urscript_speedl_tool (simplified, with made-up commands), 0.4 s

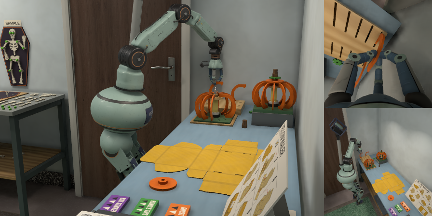R 332 384 2246, 0 100 -3, 33 3 95, 2, tips 0 -10 146, 6 6 144, -6 6 144. Base. Camera 1307, 0 24 97, 100 1 0

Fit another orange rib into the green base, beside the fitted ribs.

speedl(in_tool([-0.026, -0.065, -0.146, -0.01, 0.01, 0.38]), a=5)
rq_move(239)
set_thumb([0.000, 0.002, -0.004])
set_index([0.001, -0.003, 0.000])
set_middle([0.000, -0.004, -0.001])
set_base([0.000, 0.000, 0.000])
